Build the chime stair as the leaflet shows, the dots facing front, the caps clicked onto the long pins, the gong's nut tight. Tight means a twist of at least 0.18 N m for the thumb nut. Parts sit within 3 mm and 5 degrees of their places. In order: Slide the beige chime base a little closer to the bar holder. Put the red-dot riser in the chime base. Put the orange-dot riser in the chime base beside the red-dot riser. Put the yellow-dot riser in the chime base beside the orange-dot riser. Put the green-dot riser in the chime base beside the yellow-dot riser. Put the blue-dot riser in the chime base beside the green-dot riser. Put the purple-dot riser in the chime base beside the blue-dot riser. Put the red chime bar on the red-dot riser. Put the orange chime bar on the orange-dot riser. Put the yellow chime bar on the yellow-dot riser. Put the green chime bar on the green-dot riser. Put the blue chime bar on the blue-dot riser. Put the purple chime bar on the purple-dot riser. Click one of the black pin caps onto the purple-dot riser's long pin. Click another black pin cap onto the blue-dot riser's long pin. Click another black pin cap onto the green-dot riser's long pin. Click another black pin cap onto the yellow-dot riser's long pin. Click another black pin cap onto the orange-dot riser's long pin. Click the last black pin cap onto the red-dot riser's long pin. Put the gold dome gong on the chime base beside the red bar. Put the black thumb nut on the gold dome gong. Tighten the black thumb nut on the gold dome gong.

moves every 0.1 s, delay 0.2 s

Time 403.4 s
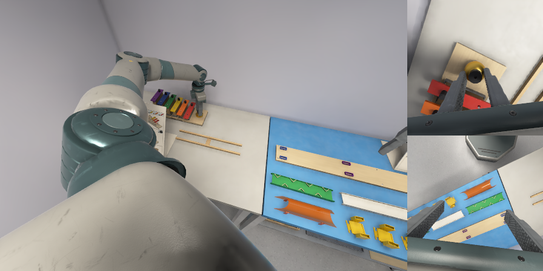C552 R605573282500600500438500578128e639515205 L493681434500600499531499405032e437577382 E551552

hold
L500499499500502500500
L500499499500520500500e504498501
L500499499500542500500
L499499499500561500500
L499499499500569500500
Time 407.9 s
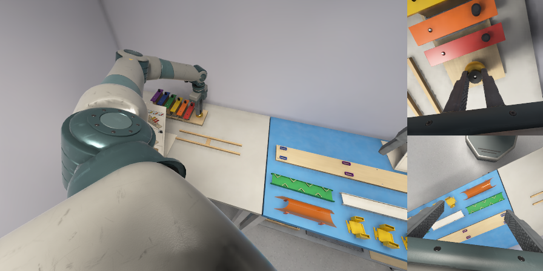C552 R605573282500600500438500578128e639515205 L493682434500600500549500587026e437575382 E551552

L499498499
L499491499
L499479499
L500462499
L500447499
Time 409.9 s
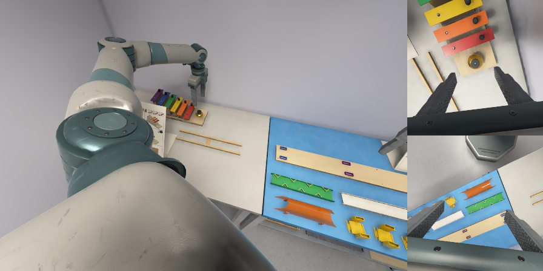C552 R605573282500600500438500578128e639515205 L493657434500600500549500587080e430565382 E551552

hold
hold
hold
hold
hold
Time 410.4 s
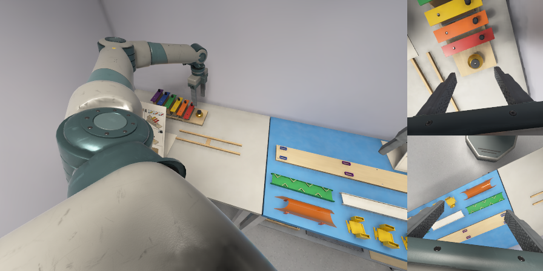C552 R605573282500600500438500578128e639515205 L493657434500600500549500587080e430565382 E551552

done
